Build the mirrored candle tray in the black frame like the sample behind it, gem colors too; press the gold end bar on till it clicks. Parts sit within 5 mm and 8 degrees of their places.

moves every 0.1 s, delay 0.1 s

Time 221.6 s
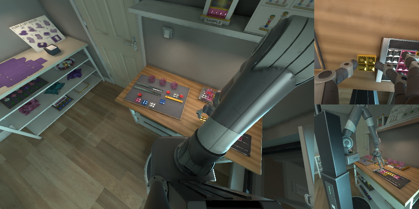C558 R599686333500600500590501456042t500466675i530596676m500531678r470595676e571530297

R544500470e522502485
R544500470e521504486
R543500470499501500500
R543499469
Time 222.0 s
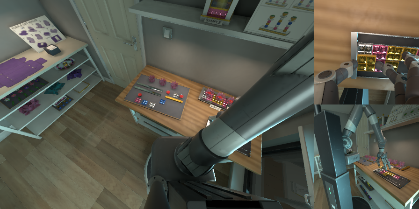C558 R619687319500600500590500456042t500466675i530596676m500531678r470595676e581532291

R542500468500501499500
R541500467500501499500
R541500468
R540500469
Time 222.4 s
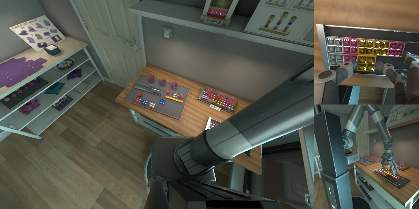C558 R638686305500600500589500455042t500466675i530596676m500531678r470595676e590534284

R534502472500501500500
R527505477
R517509486
R508512493
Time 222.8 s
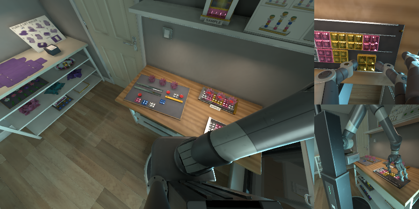C558 R652688294499600500589501454042t500466675i530596676m500531678r470595676e598539280

R503508498
hold
hold
hold
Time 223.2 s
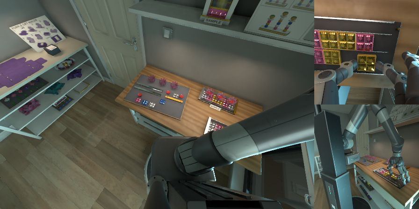C558 R654691293500600500589500454042t500466675i530596676m500531678r470595676e600540280

R500506500499500499500
R500513500
R499513501
R500509500
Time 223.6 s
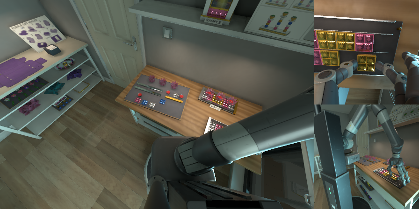C558 R653695293500600499589499454042t500466675i530596676m500531678r470595676e602542282

R500506500
R500504500
hold
hold
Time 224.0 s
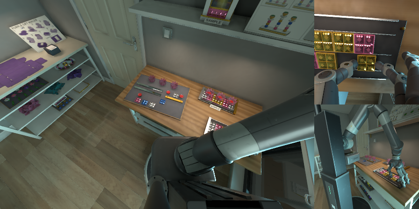C558 R654697293501600499589499454042t500466675i530596676m500531678r470595676e603543282

R499500500
hold
Rt500509498i500499500m500487497
R500500500501501501500t500503499m500496499
R500499500501501502500t500499500i500501500m500501500e504501491
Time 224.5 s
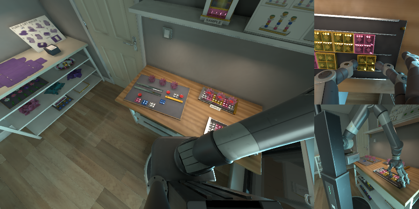C558 R653697293500600500589499454042t500466676i530595676m500532678r470595676e604543282

R501498499502500503500t500498500i500501500m500502500e505501489
R501497499503500504500t500497500m500503500e505502490
R501497500503500506500t500496500m500503500
R500496500504500508500t500495500i500514492m500505500r500514493
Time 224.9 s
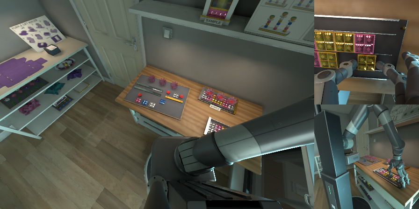C558 R654696293495600503588506453048t500464676i530596676m500535678r470595676e606544277

R496497502i500517490r500517491
R490499504501501502500i500518489r500517490
R483500509i500515489r500516489
R480500511i500512491r500513490
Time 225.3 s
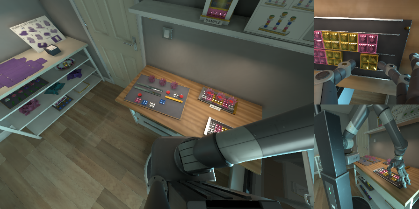C558 R650696294488599506587513453056t500460675i530614666m500539678r470613666e606544276

R481500511i500508493r500509493
R482500510
R486500508i500501499r500502498
R490500505i500503497
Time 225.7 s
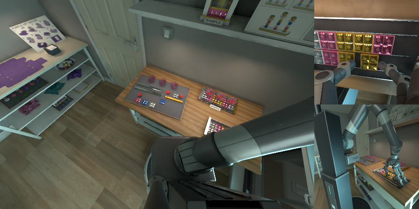C558 R642696299489599506587513453056t500459675i530620661m500539678r470624658e602542279

Ri500503497
Ri500505496
R500500500
Ri500505496
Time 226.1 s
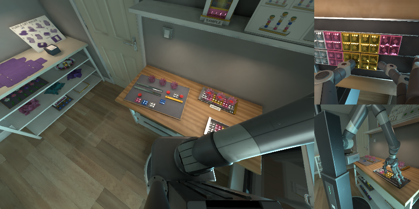C558 R640696300489599506587513453056t500459675i530621660m500539678r470624657e602541279

R500498500t500499500i500504497
R499491500i500501498
R497483502
R490480508500499499500i500501499
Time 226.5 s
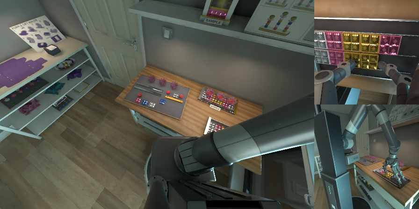C558 R640693300489599506587513453057t500459675i530623659m500539678r470624657e599539279

R481481515i500505496
R471486523i500505496
R463491529499499500500i500502498
R459495532e478491511
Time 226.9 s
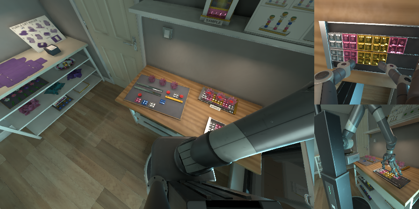C558 R630686308490599506588512454057t500459675i530625657m500539678r470624657e588533282

R458498532499499499500i500501499
R457500531
R456500531
R456500530500499500500
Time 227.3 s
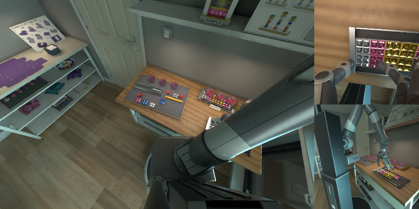C558 R611685322491600504588510454057t500459675i530623659m500539678r470624657e578530288

R457500530
R456500530500499499500
R455500528
R455499528500499500500
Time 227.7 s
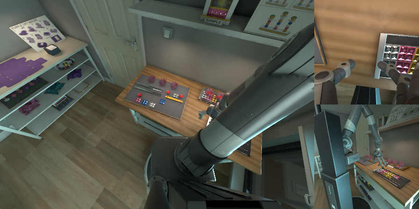C558 R591685335493600503589508456057t500459675i530623658m500539678r470624657e569528295

R455500527500499500500
R455500527500499499500
R454500526
R453500525500499500500e483502513
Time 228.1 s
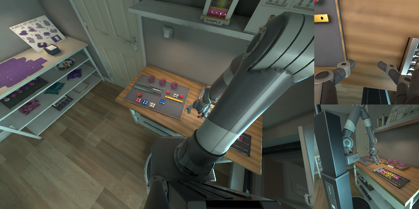C558 R571685347494600503590506457057t500459675i530623658m500539678r470624657e559529302

R454500525500499500500
R454500524500499500500
R452500523500499500500
R452500523500499499500
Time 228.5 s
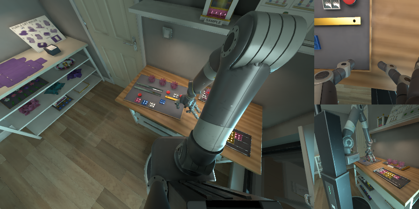C558 R549685358495600502590505458057t500459675i530623658m500539678r470624657e549530308

R453500523
R452500521500499500500
R451499520500499500500
R451500519500499499500e478508512
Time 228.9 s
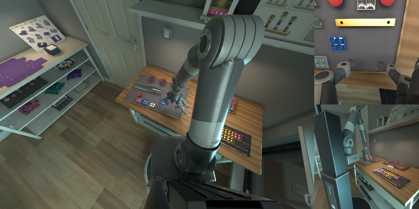C558 R528685367496600501591504459057t500459675i530623658m500539678r470624657e537533314

R451500519
R451500519500499500500
R450500518500499500500
R449500516500499500500
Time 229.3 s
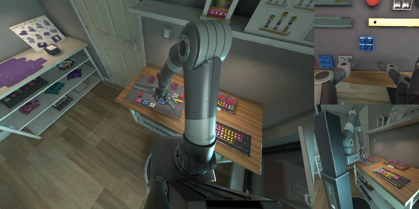C558 R506685376498600501592502460057t500459675i530623658m500539678r470624657e526538319

R450500515500499500500
R450500515500499499500
R450500515
R449500513
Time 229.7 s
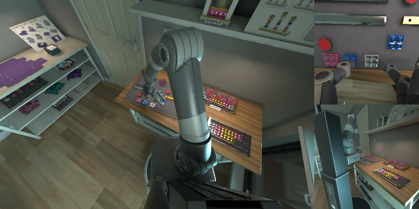C558 R483685382500600500592500461057t500459675i530623658m500539678r470624657e513545323

R450500512500499500500e477518508
R455501510e479518508
R462503508500499500500e481517506
R474507506e486514505
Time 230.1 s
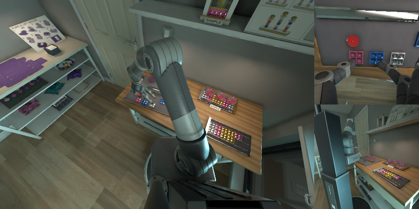C558 R462685387501600499592499462057t500459675i530623658m500539678r470624657e503553326

R485510503e491511505
R495507501e496505503
R499501501501500500500e500500501
Re501499500
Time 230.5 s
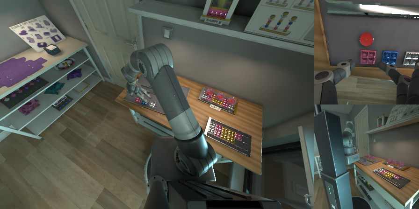C558 R456688388501600499593499462057t500459675i530623658m500539678r470624657e501556327

R501500500
hold
hold
R501504500501500503500
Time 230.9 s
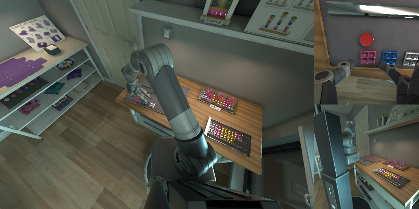C558 R456688388501600500593499462057t500459675i530623658m500539678r470624657e501556327

R501509500502499505500
R502512499502499506500
R501513499503500507500
R501514499502500505500
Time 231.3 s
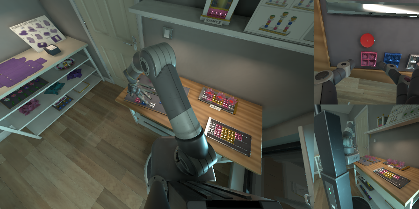C558 R456693388493600503593507463057t500459675i530623658m500539678r470624657e504556329

R501511500
R497507501
R495502502
R494499502
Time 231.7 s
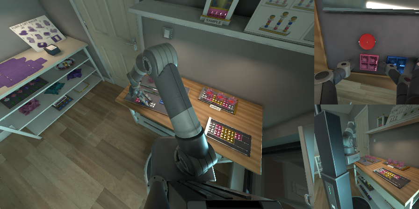C558 R456697389490599504592510463058t500459675i530623658m500540678r470624657e504558331

R495500502
R498501501499500497500
R501501500497500494500
R502502499497500494500
